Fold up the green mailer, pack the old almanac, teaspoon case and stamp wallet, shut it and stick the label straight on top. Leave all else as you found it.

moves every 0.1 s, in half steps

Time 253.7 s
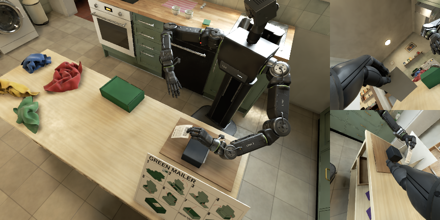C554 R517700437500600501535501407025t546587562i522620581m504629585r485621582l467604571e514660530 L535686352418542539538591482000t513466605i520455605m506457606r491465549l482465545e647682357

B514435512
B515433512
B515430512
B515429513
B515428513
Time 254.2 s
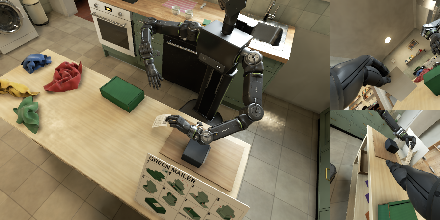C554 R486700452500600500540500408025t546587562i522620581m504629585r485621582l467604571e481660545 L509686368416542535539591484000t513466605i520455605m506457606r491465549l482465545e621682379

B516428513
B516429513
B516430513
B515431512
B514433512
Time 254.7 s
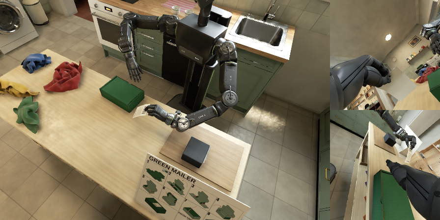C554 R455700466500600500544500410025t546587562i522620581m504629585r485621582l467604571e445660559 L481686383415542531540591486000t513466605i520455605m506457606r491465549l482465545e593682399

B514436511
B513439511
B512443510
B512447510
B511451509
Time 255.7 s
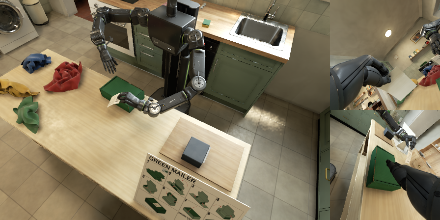C554 R413700482500600500550500413025t546587562i522620581m504629585r485621582l467604571e395660575 L444686401413542525541591488000t513466605i520455605m506457606r491465549l482465545e553682425

B503486502
B502492501
hold
hold
hold
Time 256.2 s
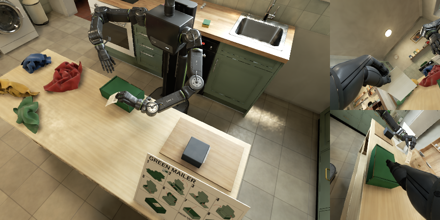C554 R411700483500600500550500413025t546587562i522620581m504629585r485621582l467604571e391660576 L442686402413542525541591488000t513466605i520455605m506457606r491465549l482465545e550682427

hold
hold
R497500495499498498500 L501502525500486500500
R492502486498496497500 L503504547497470499500
R488502481498496497500 L506506564497460499500
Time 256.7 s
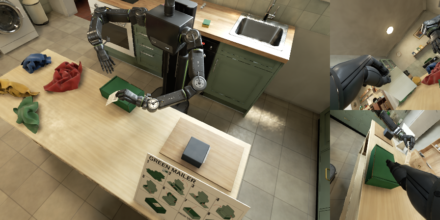C554 R410700482501600500551499414025t546587562i522620581m504629585r485621582l467604571e391661575 L442687406411543515542590492000t513466605i520455605m506457606r491465549l482465545e555684428

R487504482498496497500 L507506569496458500500
R487504482498496497500 L505506570497458499500
R484504482498496497500 L502506569497458499500
R486504481498496497500 L501506567497458499500
R486504481498496497500 L503508566496458500500
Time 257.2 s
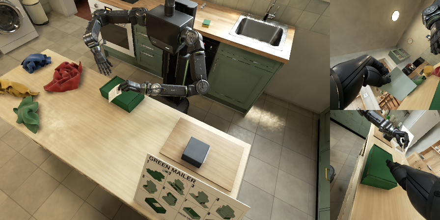C554 R406702477505600499554496416025t546587562i522620581m504629585r485621582l467604571e390663570 L442688421411544485544590504000t513466605i520455605m506457606r491465549l482465545e564700438

R487504482498496497500 L503508566496458500500
R488504481498494497500 L502506564497458499500
R486502481496494498500 L500506566497456499500
R487502480496496498500 L500506566497456499500
R486504481498496497500 L500508566497456499500t499494498m499504497e442570634
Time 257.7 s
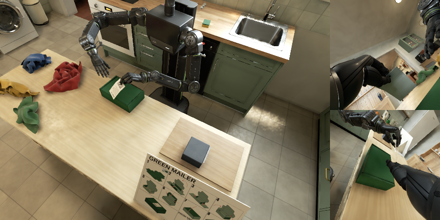C554 R403703472508600497557493418025t546587562i522620581m504629585r485621582l467604571e390664565 L442690434422544456541590516000t513466605i520455605m506457606r491465549l482465545e556721462

R488504481498496497500 L500506566497456499500e444552631
R488504481498496497500 L498506565494458499500e445536625
R487502480498496497500 L498506565494458499500e447524617
R487504480498496497500 L497506568496458500500e451514603
R488504481498496497500 L499506564497460499500e456504581
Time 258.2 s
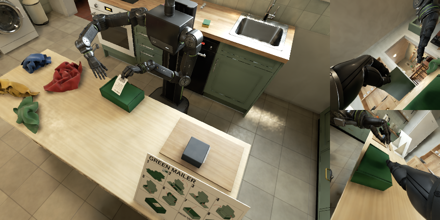C554 R400704468511599496560490420025t546587562i522620581m504629585r485621582l467604571e390666560 L442692448441543431535590527000t512466605i520455605m506457605r491465549l482465545e544729489

R493502488 L499502545498472501500e469500549
hold
hold
hold
hold
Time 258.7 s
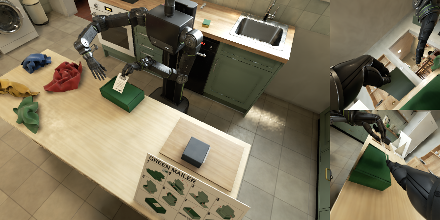C554 R399704467512599496560489421025t546587562i522620581m504629585r485621582l467604571e390667558 L442692452448543426532590529000t512466605i520455605m506457605r491465549l482465545e541729496

R503498501
hold
R503498498
L504498500
hold
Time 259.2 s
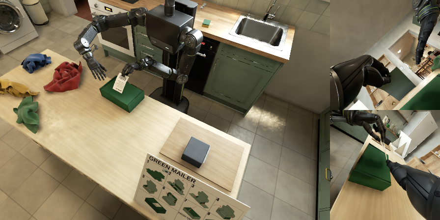C554 R399704466512599496560489421025t546587562i522620581m504629585r485621582l467604571e390667558 L442692452448543426532590529000t512466605i520455605m506457605r491465549l482465545e541729496

hold
hold
L504524500500504500500e517500471
L504546500501506502500e532498445
L506554499501506502500e534498444
R508500498 L504544500e524496462
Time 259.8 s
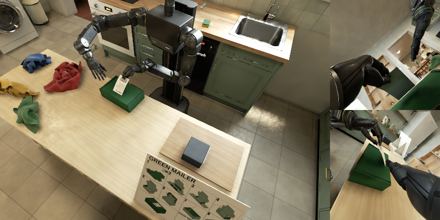C554 R399704466512599496560489421025t546587562i522620581m504629585r485621582l467604571e390667558 L443697452446542427532590528000t512466605i520455605m506457605r491465549l482465545e545729489

R527508486 L504536502e516498483
R549516472 L505532504e510500494
R564524463 L505534504
R570526457 L504534502
R570528457e506510461 L504534502
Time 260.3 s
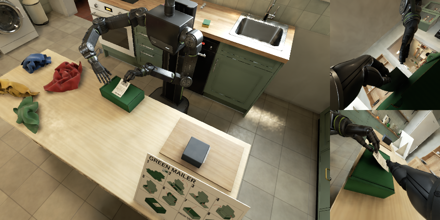C554 R409708460512599496560490421025t546587562i522620581m504629585r485621582l467604571e391669553 L443707452445542428532590528000t512466605i520455605m506457605r491465549l482465545e548729487

R569528460 L505530504
R557530467 L505520504
R544534476 L504510502
R527536486
R515536493
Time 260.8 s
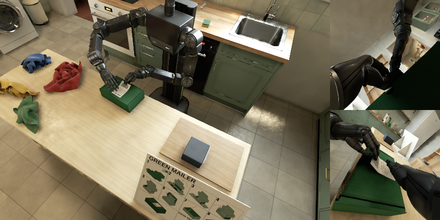C554 R420715454512599496560490421025t546587562i522620581m504629585r485621582l467604571e393672546 L443711453445542428532590528000t512466605i520455605m506457605r491465549l482465545e550729487

R504532500
R500528504
R499524506
R499522506
R499524506
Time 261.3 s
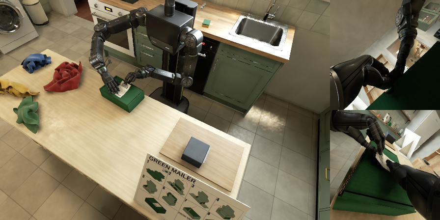C554 R420722454512599495560489421026t546587562i522620581m504631583r485623580l467604571e394675546 L443711453445543428533590528000t512466605i520455605m506457605r491465549l482465545e550729487

R497526507
R499522506m500496505
Rm499494508r500497504
Ri500498502m499493510r499496505
Rm499492511r499495506
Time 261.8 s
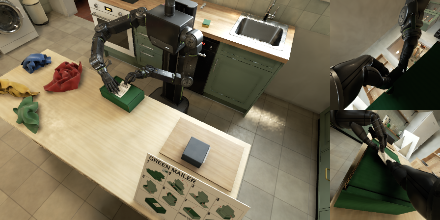C554 R420724454513599492560486421029t546587562i523623578m504634578r485626576l467604570e394677547 L443711453445542428533590528000t512466605i520455605m506457605r491465549l482465545e550729487

Ri500498503m499493509r499495507
Ri500497504m499492511r499494508l499500500 Lt499495499i500501500m499503499
Rm499491511r499493509l499500499 Lt500498500m500501500
Ri500496505m499490511r499490511 Lt500501500i500499500m500499500
Ri500496505m499490512r499490512l500501499 Lt500502500
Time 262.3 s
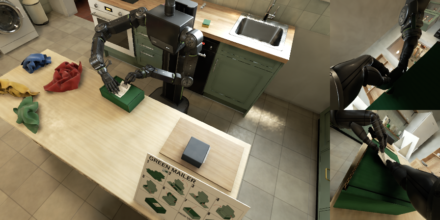C554 R420723454514599492560485421028t546587562i523623579m504634579r485626577l466604571e394677548 L444711453445542428532590528000t512466605i520455606m506457606r491465549l482465545e550729487

Ri500496505r499489512l501497503 Lt500502499i500498499m500498499
Ri500495506m498489512r499490511l501500500 Lt500503500i500497500m500497500
Rm498488513 Lt500506500i500494500m500493500r500500501l500500501
Ri500495506m498487513r499490511l500501499 Lt499507499m500493500r500500502
Rm499486513r500489511 Lt499507499
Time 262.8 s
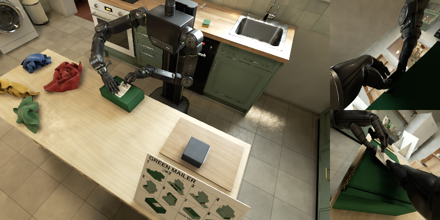C554 R420723454514599491560485421027t546587562i522621581m504632582r485624579l467603572e394677548 L444711453445542428532590528010t514472605i520449605m506450605r492465550l482465545e550729487

Ri500496505m499486514 Ll501502503
Ri500497504m499487513r500488512 Lr500500502
Ri500496504m498487513r499488512 L505498504l500501503
Rr499487512 L508496509t498500500r500500502
Ri500496504m498486514 L510496513t498499500r500500502
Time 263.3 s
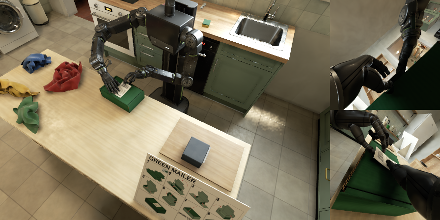C554 R420723454514599491560484421025t546587562i523620582m504631583r485623580l467603572e394677548 L444711453445542428532590528016t513477604i520448605m506448605r492465553l482467549e550729487

Ri500497503m498486514 L511496514l501500501
Rm498485514r499488512 L512496516t498498500
Rm498485514r499487511 L512496516r500501501
Ri499498501m498485514r499488511 Lt498498499
Ri498499501m498485514 L506498510
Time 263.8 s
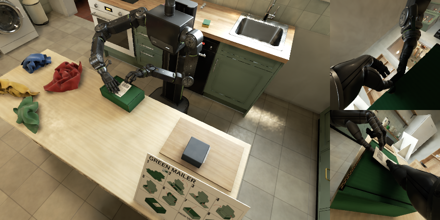C554 R420722454514598490560483422024t546587562i523618584m505629585r486621583l467603572e394677548 L445711455445542428532590528015t512475605i520448605m506448605r492466555l482467550e551729489

Ri498499500m497485514r498488511 Lt499498499
Ri498499499 Lt501499500
Ri499500499r499489510
R498522504513500506500i499500498
Ri500500498m498484514r499489510 Lt501500500
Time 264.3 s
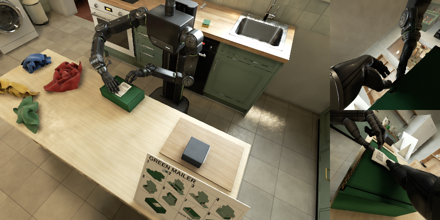C554 R420722454514599490560484422024t546587562i522619582m504630585r485621582l467603572e394677548 L446710456445542428532590528013t512473604i520448605m506448605r492466555l482467550e552729489

R498520504i500499499 L498500497
Ri500500501 L498502497
L498502497
Ri501500501r498489510
Ri501501500m497483515
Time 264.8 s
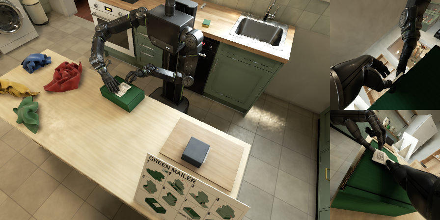C554 R420722454514599490561484422024t546587562i522619582m504630585r485621582l467603572e394677548 L445711456445542428532590528013t513473604i520448605m506448605r492466555l482467550e551729489

Ri501501499r498490510
hold
hold
L510492508t500505500i500495500m500495500
R499518503m498482516r498490509 L521484515t500511500i500489500m500489500
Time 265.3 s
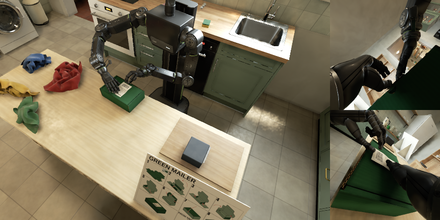C554 R420722454514599490561484422025t546587562i523620581m504630585r485622582l467603572e394677548 L446710456445542428532590528015t513474604i520447605m506447605r492466555l482467550e552729489

R501508502r498491509 L541478510t500516500i500484500m500485500
R504498500 L559478492t500518500i500482500m500483500
R505488497512504504500r499491509 L577480465t500519500i500482500m500482500
R509482499r499491508 L589482446t500518500i500482500m500482500e588480460
R515490512505502504500m498484512r499495504 L596482434t500516499i500485499m500483500e598470449
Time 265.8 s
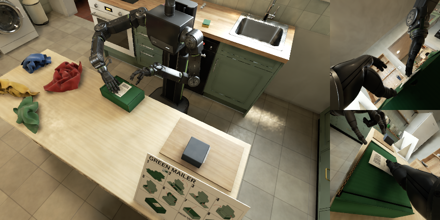C554 R421720453513599492560486421022t546587562i523620581m503623592r484616589l467603572e394675547 L459706453445543428533590529067t513500605i520420606m506421605r492466555l482467550e565728487

R519498528499500503500m498489508 L599482432t500511499e602460449
R527506540494498501500m500492506r500500499 L599482432i500496499e603452451
R526510543491498501500r501504496 L599484432500498500500e604442452
R519512531m501497502r501507493 L598484430e603430453
R509516515m502499501 L593486434e597422459
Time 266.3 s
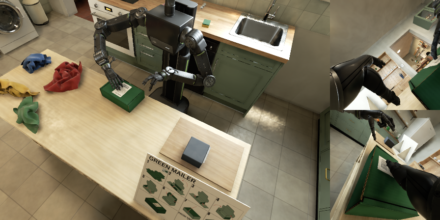C554 R425720460512598487560482422020t546587562i523620581m499620594r484617587l467603572e392675555 L481702437445543429533590529081t513510603i520411604m506410605r492466555l482467550e589716476

R502520508m502498502r501505496 L563490454
R500520504m503497502r501503498 L531494478
R499522506m504498502
R499524506m505496504r500501499
R500518504504498502500m505496504r500500499
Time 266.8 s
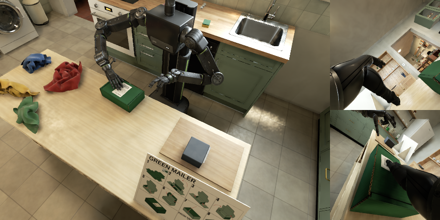C554 R425723461513598485560480422025t546587562i523620581m500629585r485622582l467603572e393677557 L489701432445543428533590529081t513511603i520411604m506410605r492466555l482467550e597709473

Ri500500501m506494506
R506502499m506493508r500498501
R508492498m507493508r500499501 L502500499
R508486498i499500500m507493508
R509482499i500501498m505493507
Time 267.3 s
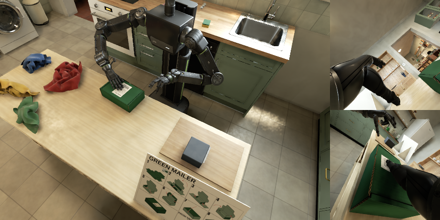C554 R425722461513598486560481422024t546587562i523620582m505628587r485622582l467603572e393677556 L489701431445543428533590529081t513511603i520411604m506410605r492466555l482467550e597709473

R515486512
R520490525m501496504
R525494536i500501499m501497503e495486526
R525496536i500502498m501500500
R517502527i500501498m500502498
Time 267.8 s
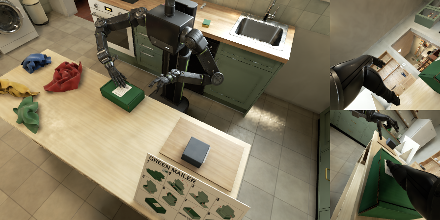C554 R429720466512598487561483422021t546587562i522620582m508622592r485622582l467603572e392674560 L489701431445543428533590529081t513511603i520411604m506410605r492466555l482467550e597709473

R507510515i500502498m497504496
R500516507m496505495
R499516506i500501498m496504496
R499516506i500501498m497503497
R499516503
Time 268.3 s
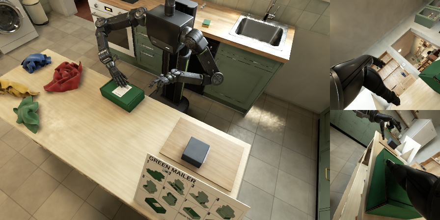C554 R430723468512598487561482422025t546587562i522620582m505630584r485622581l467603572e392675562 L489701431445543428533590529081t513511603i520411604m506410605r492466555l482467550e597709473

R499512503i500501499m498500500
Rm498498502
R502498499i501500499m498497503
R503490498i501500499m498496504
R504482495
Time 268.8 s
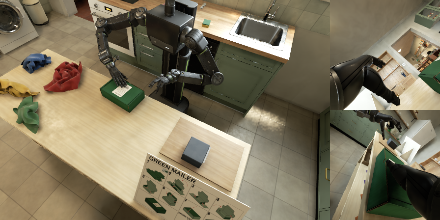C554 R430723468513598486561482423026t546587562i522620582m504630583r485622581l467603572e392675562 L489701431445543428533590529081t513511603i520411604m506410605r492466555l482467550e597709473

R504480495i500501499r500498502
R503484498m500498502r500500501
Ri500502498m501500500
Ri500502497
Rr500500499
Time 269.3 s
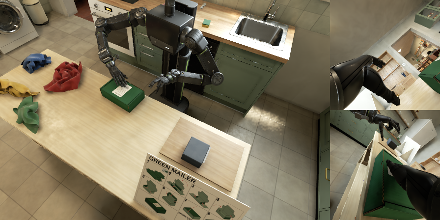C554 R430721467512598487561483422025t546587562i523621581m503628586r485622582l467603572e392674561 L489701431445543428533590529081t513511603i520411604m506410605r492466555l482467550e597709473

Rm501501500r500501498
hold
Ri500501498r500501499
Rr500502498 L504498502
Rr500501498 L505498504
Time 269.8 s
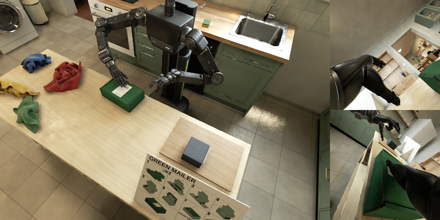C554 R430721467512598487561483422025t546587562i522620583m504629586r485621583l467603572e392674561 L490701431445543428533590529081t513511603i520411604m506410605r492466555l482467550e597709473

Ri500501498r500502498
Rr500501499
Rr500499500
Ri500503497r500499501
hold
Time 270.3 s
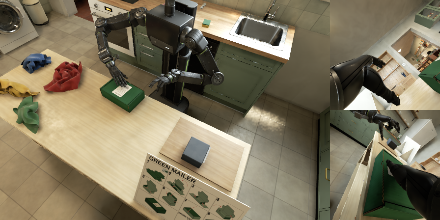C554 R430721467512598487561483422025t546587562i522620582m504629586r485622582l467603572e392674561 L490701432445543428533590529081t513511603i520411604m506410605r492466555l482467550e597708473

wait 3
Ri500499500
hold
Ri500499501
hold
R501494502
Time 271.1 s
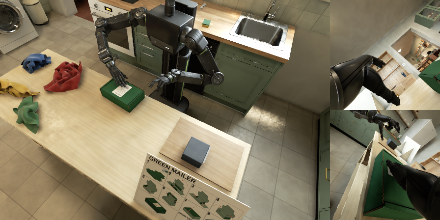C554 R430721467512598487561483422025t546587562i522621581m504629586r485622582l467603572e392674561 L490701432445543428533590529081t513511603i520411604m506410605r492466555l482467550e597708473

R494470509
R484446519500502500500
R461440543501504502500
R440450567504504502500
R422460583505506504500
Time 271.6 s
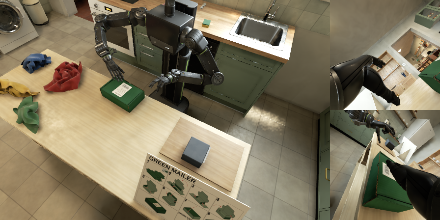C554 R424712473511599488559484421025t546587562i522620582m504629586r485622582l467603572e391669569 L490701432445543428533590529081t513511603i520411604m506410605r492466555l482467550e597708473

R416466589505506504500
R416470592506506506500
R416470592508506505500
R414470593508506505500
R414470593507506503500
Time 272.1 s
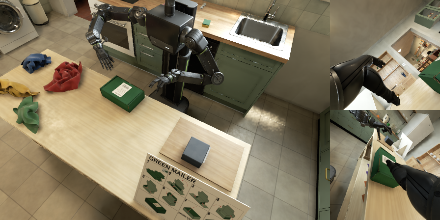C554 R404705493507599491556489418025t546587562i522620582m504629586r485622582l467603572e395660588 L490701432445543428533590529081t513511603i520411604m506410605r492466555l482467550e597708473

R414470593505506504500
R421470586505506504500
R445480560505504504500
R474490530
hold
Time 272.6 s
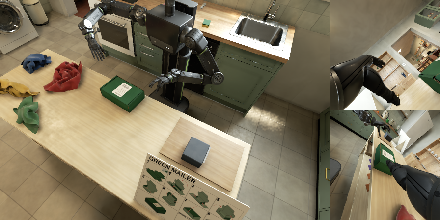C554 R389700509504600493553492416025t546587562i522620582m504629586r485622582l467603572e399654599 L490701432445543428533590529081t513511603i520411604m506410605r492466555l482467550e597709473

hold
hold
hold
hold
hold
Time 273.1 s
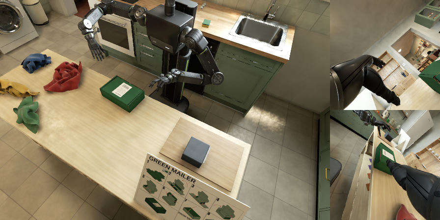C554 R389700509504600494553493416025t546587562i522620582m504629586r485622582l467603572e399654599 L490701432445543428533590529081t513511603i520411604m506410605r492466555l482467550e597709473

hold
hold
hold
hold
hold
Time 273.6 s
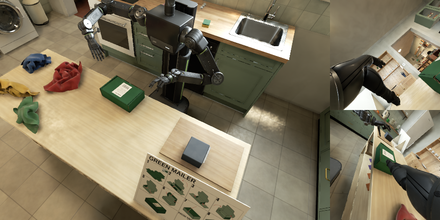C554 R389700509504600494553493416025t546587562i522620582m504629586r485622582l467603572e399654599 L490701432445543428533590529081t513511603i520411604m506410605r492466555l482467550e597709473

done
